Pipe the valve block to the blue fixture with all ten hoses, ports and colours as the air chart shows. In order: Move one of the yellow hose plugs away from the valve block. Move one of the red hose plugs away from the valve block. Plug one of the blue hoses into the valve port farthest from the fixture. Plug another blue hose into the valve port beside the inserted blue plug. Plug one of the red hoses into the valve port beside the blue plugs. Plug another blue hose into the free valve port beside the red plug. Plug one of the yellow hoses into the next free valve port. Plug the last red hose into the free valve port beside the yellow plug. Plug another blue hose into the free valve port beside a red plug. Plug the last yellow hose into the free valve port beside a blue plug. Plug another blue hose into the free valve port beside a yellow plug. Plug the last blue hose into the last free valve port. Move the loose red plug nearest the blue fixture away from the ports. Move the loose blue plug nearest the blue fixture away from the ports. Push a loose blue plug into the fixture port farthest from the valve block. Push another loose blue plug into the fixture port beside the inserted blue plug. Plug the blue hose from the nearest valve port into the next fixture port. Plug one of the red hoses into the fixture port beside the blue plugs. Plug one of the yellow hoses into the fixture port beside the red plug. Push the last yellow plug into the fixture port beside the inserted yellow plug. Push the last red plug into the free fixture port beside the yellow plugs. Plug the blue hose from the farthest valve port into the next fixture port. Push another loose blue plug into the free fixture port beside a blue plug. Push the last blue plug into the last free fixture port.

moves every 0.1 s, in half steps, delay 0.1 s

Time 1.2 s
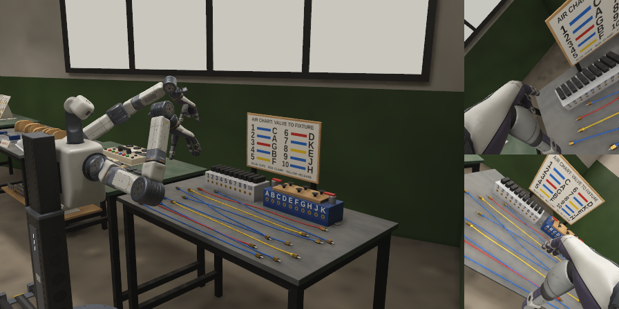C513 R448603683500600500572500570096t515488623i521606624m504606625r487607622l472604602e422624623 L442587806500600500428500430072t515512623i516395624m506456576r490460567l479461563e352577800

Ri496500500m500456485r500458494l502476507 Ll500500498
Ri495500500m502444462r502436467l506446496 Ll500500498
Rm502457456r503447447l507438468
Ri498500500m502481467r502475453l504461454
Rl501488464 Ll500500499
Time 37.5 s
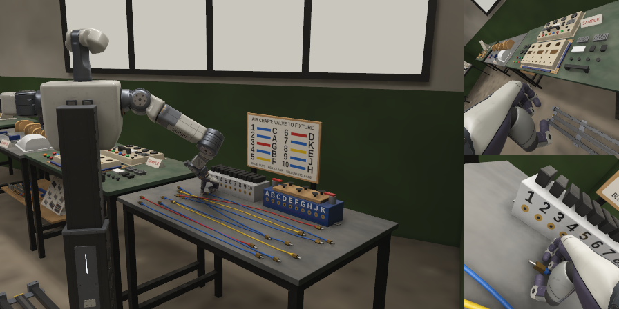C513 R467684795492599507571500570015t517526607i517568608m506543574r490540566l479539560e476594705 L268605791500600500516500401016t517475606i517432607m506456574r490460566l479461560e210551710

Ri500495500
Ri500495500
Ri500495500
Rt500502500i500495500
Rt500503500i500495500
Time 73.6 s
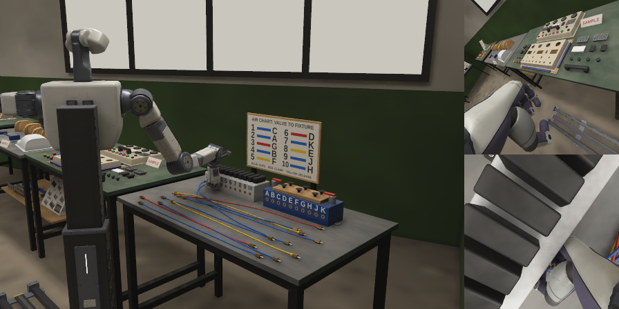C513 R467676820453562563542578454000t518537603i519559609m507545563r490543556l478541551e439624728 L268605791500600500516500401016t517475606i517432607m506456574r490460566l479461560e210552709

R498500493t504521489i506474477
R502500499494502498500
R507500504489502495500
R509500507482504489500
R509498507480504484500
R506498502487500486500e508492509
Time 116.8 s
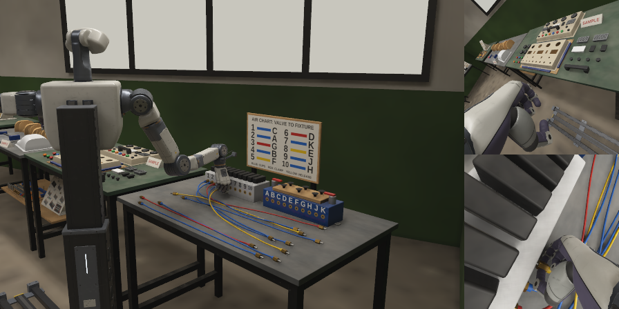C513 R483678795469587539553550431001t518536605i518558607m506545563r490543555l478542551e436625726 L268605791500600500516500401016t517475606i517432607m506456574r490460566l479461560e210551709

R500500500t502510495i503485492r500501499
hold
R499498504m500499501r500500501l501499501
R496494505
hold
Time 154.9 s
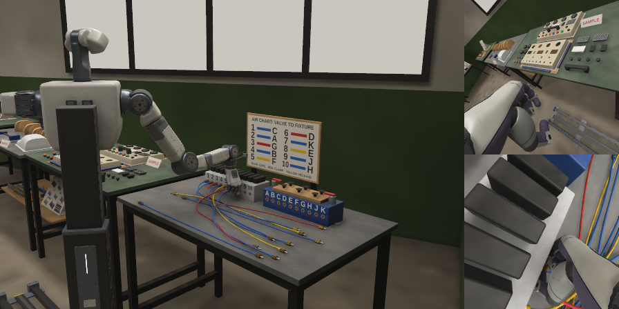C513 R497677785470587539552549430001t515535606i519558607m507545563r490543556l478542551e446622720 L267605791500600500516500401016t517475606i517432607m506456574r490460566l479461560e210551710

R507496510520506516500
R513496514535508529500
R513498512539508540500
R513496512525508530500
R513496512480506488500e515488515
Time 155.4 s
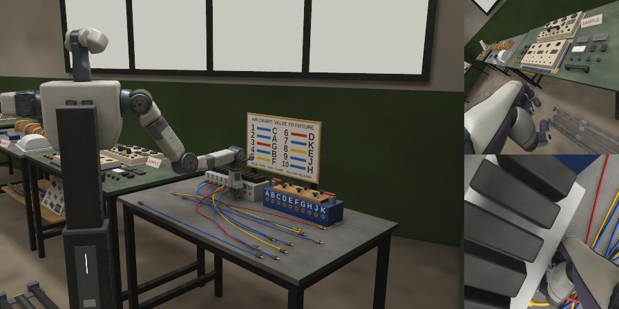C513 R498676787457570557536571440001t515536605i519558607m507545563r490543556l478542551e446622720 L267605791500600500516500401016t517475606i517432607m506456574r490460566l479461560e210551709

R513496514460506466500
R513494514499504502500
R515494513531502530500
R516494511501498496500t509522483i506475482
R516496511472496465500
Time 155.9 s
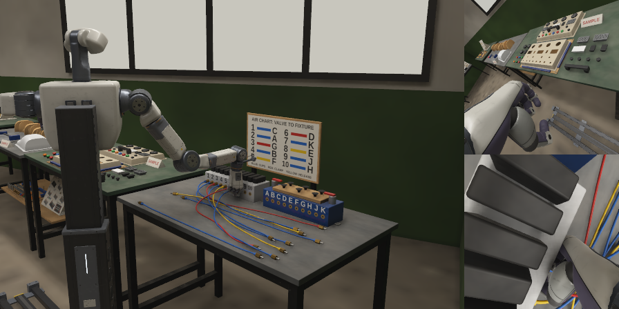C513 R498676788457570558531571437000t513537604i518559608m507545563r490543556l478542551e448620722 L267605791500600500516500401016t517475606i517432607m506456574r490460566l479461560e210552710

R512498510502494494500
R510500507539496530500
R510500507536498527500
R510500507516498511500
R510500507
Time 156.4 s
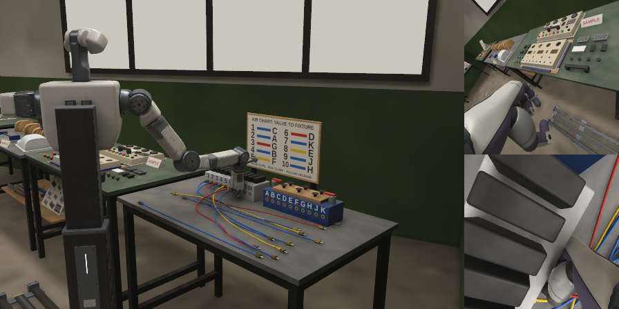C513 R499676789455564562531576443000t514537604i518559608m507545563r490543556l478542551e448620721 L267605791500600500516500401016t517475606i517432607m506456574r490460566l479461560e210552710

Rt509522484
R509500507
R506500502503496497500
R501500496505494495500
R498500493
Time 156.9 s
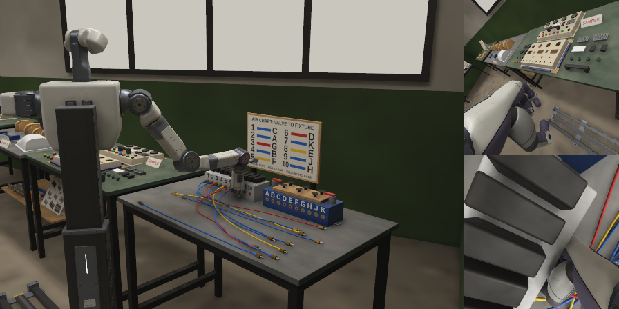C513 R499676788454563562532577445000t515537604i518559608m507545563r490543556l478542551e448621720 L267605791500600500516500401016t517475606i517432607m506456574r490460566l479461560e210552709

R496502493502496499500
R496502493
hold
hold
hold
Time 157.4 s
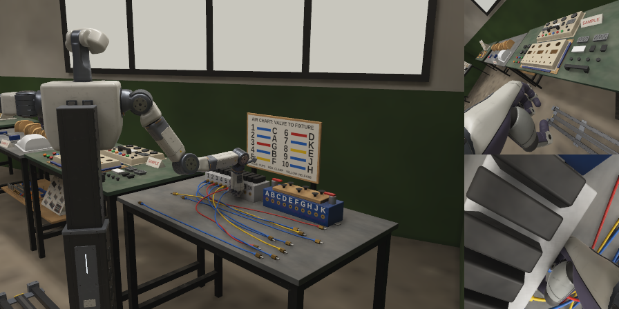C513 R498676788453563562535578448001t518536604i518558608m507545563r490543556l478542551e447622718 L268605791500600500516500401016t517475606i517432607m506456574r490460566l479461560e210552709

hold
R504502499494502498500t505522485i506475480
R509502505489504495500
R510500507482506489500
R512500508480504484500
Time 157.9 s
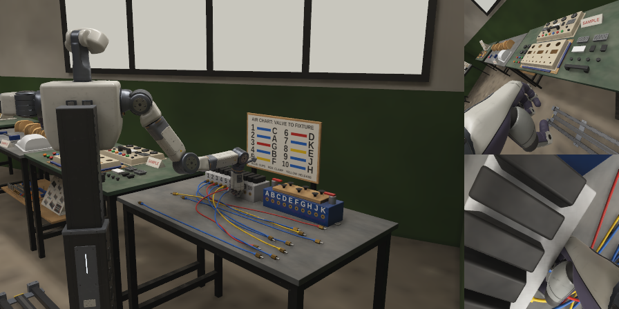C513 R498676788455566560536575445001t517536604i518558608m507545563r490543556l478542551e447621719 L267605791500600500516500401016t517475606i517432607m506456574r490460566l479461560e210552709

R508500502487500486500
R502500499495496488500t505517491i504480486
Rt502506497i502492496
Rt500499500i500501500
R502500499t500497501i499503500
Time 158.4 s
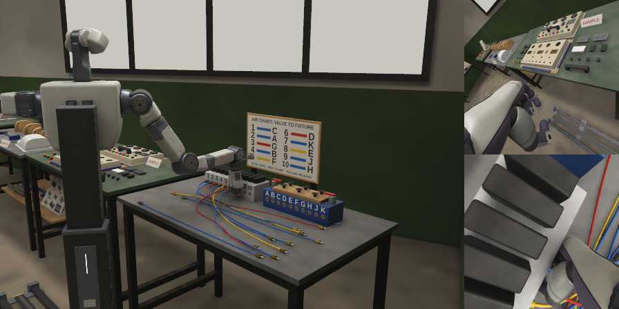C513 R499676788462575554544566438001t517536604i519559608m507545563r490543556l478542551e446622719 L267605791500600500516500401016t517475606i517432607m506456574r490460566l479461560e210552710

Rt500495500i499504499
Rt500489501i498509499m500499505r500498503l500499503
Rt500488501m500498507r500497504
Rt500494501i499505500m500498507r500498507l501498506
Rt501500501m500500506r500500504l501499503
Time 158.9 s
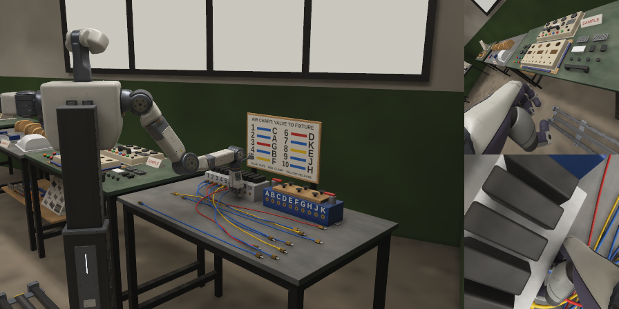C513 R499676788462576554544566438016t516525606i517568608m507544567r490541558l478541553e446622719 L268605791500600500516500401016t517475606i517432607m506456574r490460566l479461560e210552710

R502498501m499500505r500500503
R503494497500498500500r500500502l500500502
R503482482r500500502
R501468467501494498500m500500501r500500502
R491464466502480492500r500500502l500500502
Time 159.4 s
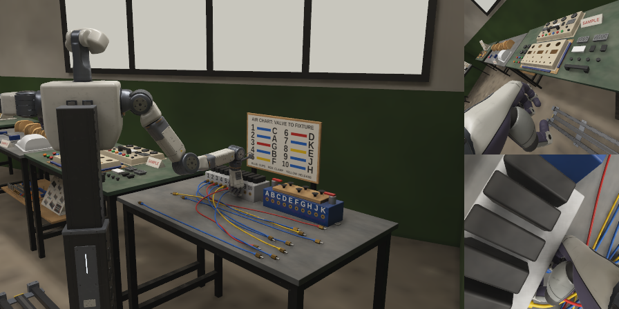C513 R500675786462576553544566439016t517525607i517569608m506543574r490541564l478539557e447622717 L268605791500600500516500401016t517475606i517432607m506456574r490460566l479461560e210552709

R478468475504466485500
R468472482505456481500l501500501e496506441
R463474485505448481500l501500501
R460474489506446479500
R455478491506446479500
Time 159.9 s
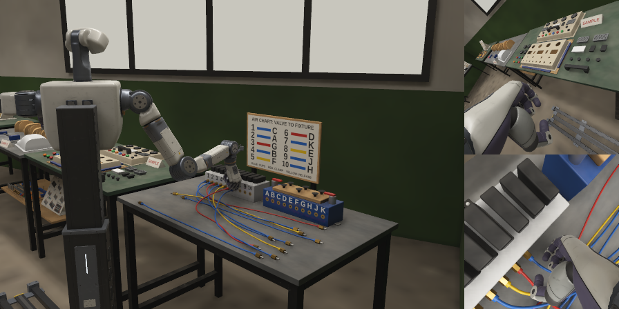C513 R493666779457580543570559460016t517525607i517569608m506543574r490541566l479539559e446624703 L267605791500600500516500401016t517475606i517432607m506456574r490460566l479461560e210551709

R446486499506446479500
R440494506506446479500
R434502514508448479500
R428508519508448479500
R425510522506446479500
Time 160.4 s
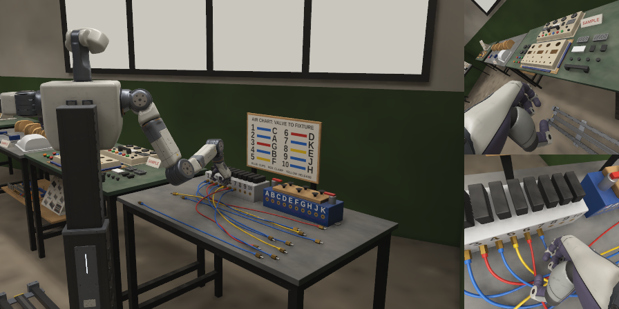C513 R478663779457587525590543504016t517525607i517569608m506543574r490541566l479539560e443624690 L268605791500600500516500401016t517475606i517432607m506456574r490460566l479461560e210551709

R423510522506446479500e503494474
R423510524506448479500e507492477
R423510522508448479500
R425510522508446479500
R421510521507446477500
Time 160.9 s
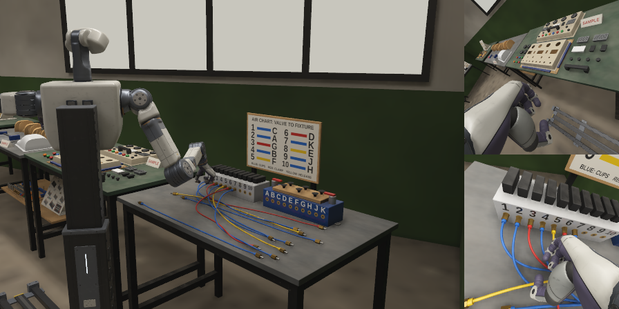C513 R458666784467594511584524549016t517525607i517569608m506543574r490541566l479539560e443623684 L268605791500600500516500401016t517475606i517432607m506456574r490460566l479461560e210551710

R423510522507448477500
R424510520506448479500
R430510520505450481500
R439510516505458483500
R449508512506466487500
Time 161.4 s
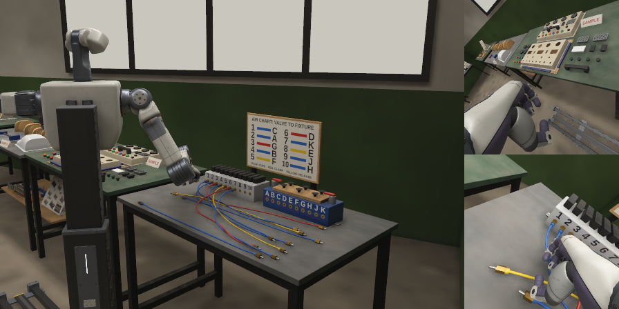C513 R439669790484599504553506585016t517525607i517569608m506543574r490541566l479539560e446622684 L268605791500600500516500401016t517475606i517432607m506456574r490460566l479461560e210551710

R462504510505474491500
R479502507501486496500
hold
hold
hold
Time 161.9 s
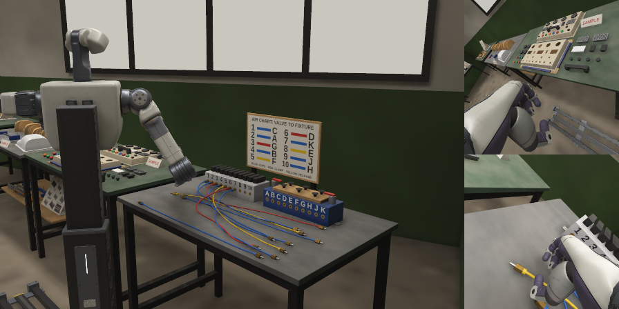C513 R430670792491599503535500594016t517525607i517569608m506543574r490541566l479539560e447621687 L268605791500600500516500401016t517475606i517432607m506456574r490460566l479461560e210551710

R482526505
R466550511500502500500
R465558513
R474552509500502500500
R489544503
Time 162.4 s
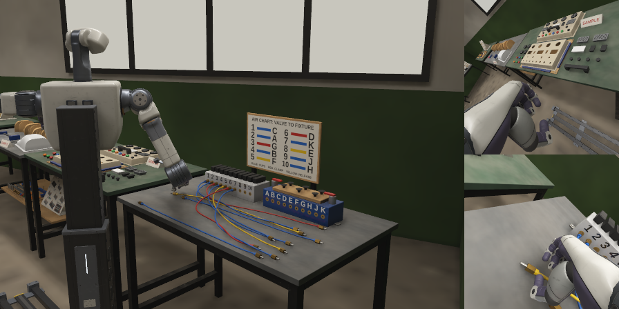C513 R425679794490599503536500593016t517525607i517569608m506543574r490541566l479539560e441625688 L268605791500600500516500401016t517475606i517432607m506456574r490460566l479461560e210551709

R498536501t500505500i501495500e491506502
R500522500e498502501
Ri500495500
Ri500495500
Ri500495500
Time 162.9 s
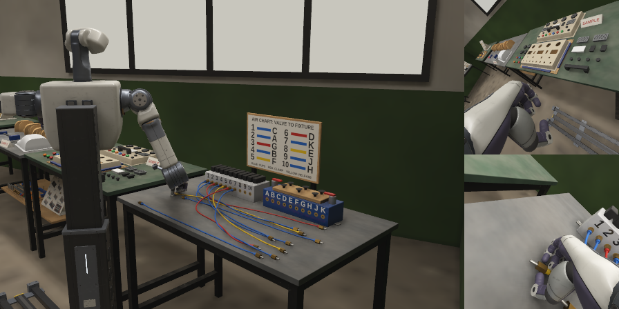C513 R424685795490599504537500593010t517529606i518565608m506543574r490541566l479539560e438627690 L267605790500600500516500401016t517475606i517432607m506456574r490460566l479461560e210551709

Rt500502500
Rt501503500i501495500
Rt500504500
Rt501503499i501496499
Rt501514493i502487492m500500497r500500498l500500498
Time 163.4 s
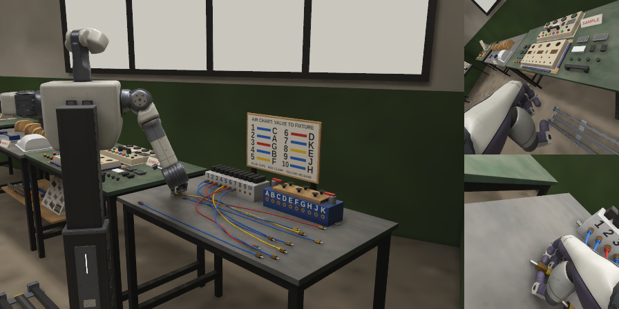C513 R424685795490599504537500593006t517531606i518560608m506543574r490541566l479539560e438627690 L268605791500600500516500401016t517475606i517432607m506456574r490460566l479461560e210551709

Rt503523486i504479485r500500497
Rt503525484i505478483m500500497l501500497
R501504498t503525485i505478485m500500497r500500497
Rm500500497r500500497l501501498
Rm500500497l500500498
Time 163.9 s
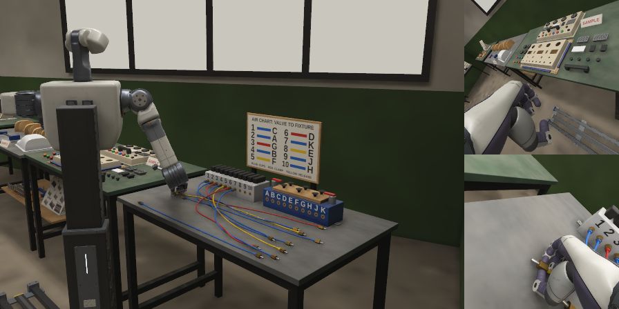C513 R424686795490599504537500593001t518534604i519557605m506543570r490540563l479539557e438627689 L268605791500600500516500401016t517475606i517432607m506456574r490460566l479461560e210551709

Rt504524485i505477485m500500497r500500497l500500498
hold
R502502499m500500497r500501497l500501498
R502488499500502500500
R502472501500504500500
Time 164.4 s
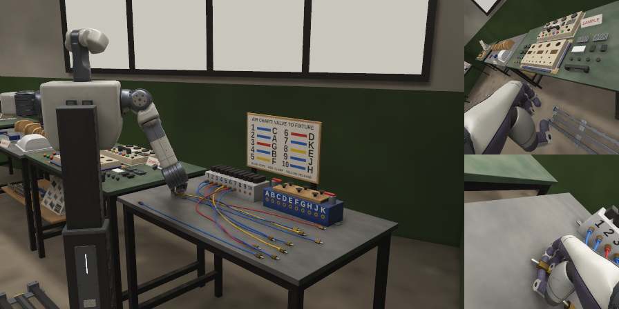C513 R424686795490599504537500593001t518535605i519558606m506543566r490541559l479540554e438627689 L267605791500600500516500401016t517475606i517432607m506456574r490460566l479461560e210551709

R500458500499514504500t503523485i505478485m500501498r500501498l500501498
R501450498498526508500t502519488i504481488
R505446495497540512500t503517489i504483489m500501498
R517450492496548515500t503520487i504480487m500501499r499501499l500501499
R539464486495552517500t504522485i505478485e467512499
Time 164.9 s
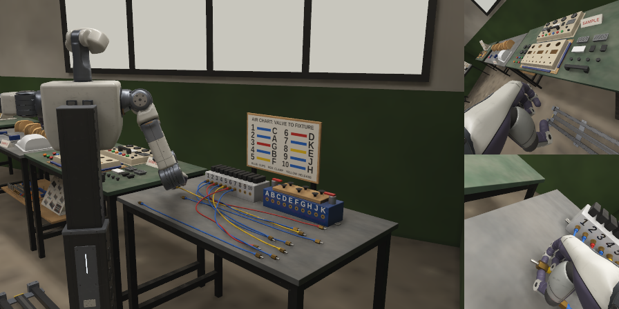C513 R424675794486599505553503585001t517535606i519558607m506545563r490542556l478541551e434629689 L268605791500600500516500401016t517475606i517432607m506456574r490460566l479461560e210551709

R562484478496554515500t503525483i505477483e476508495
R577498472496556515500e479506494
R584502468495556517500i505477483r500501500
R582502467495556517500
R582502469496556515500e491504508
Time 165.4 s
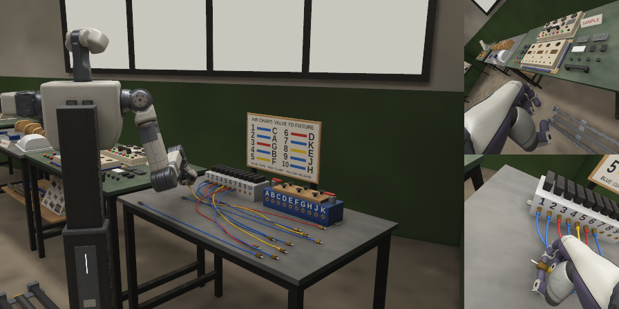C513 R440670788474596512586517548001t517535606i519558607m506545562r489543556l478542551e426631687 L268605791500600500516500401016t517475606i517432607m506456574r490460566l479461560e210551709

R582504469496556515500e506500510
R582504469496554515500e520496512
R584502468495556517500e517498515
R584502468495556517500e510500524
R582502469496556515500
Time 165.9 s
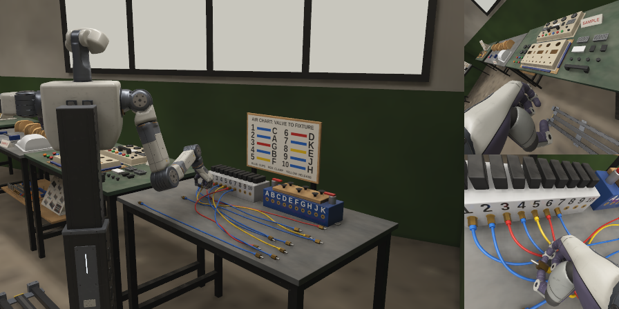C513 R462671780468592524594533499001t517535606i519558607m506545562r490543556l478542551e428631690 L268605791500600500516500401016t517475606i517432607m506456574r490460566l479461560e210552709

R580502469496554515500
R580502469495554517500
R579504470495554517500
R577504472496552515500
R572506479496548513500
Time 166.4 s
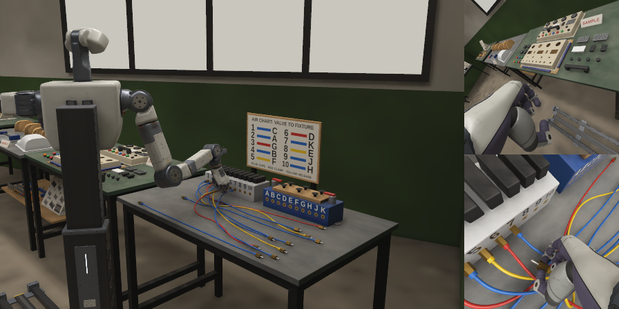C513 R483671772469588537575547453001t517535606i519558607m506545562r490543556l478542551e430631700 L267605791500600500516500401016t517475606i517432607m506456574r490460566l479461560e210551709

R563518499496532507500
R552528521497514503500
R540526534
R532516534498496499500
R519506522
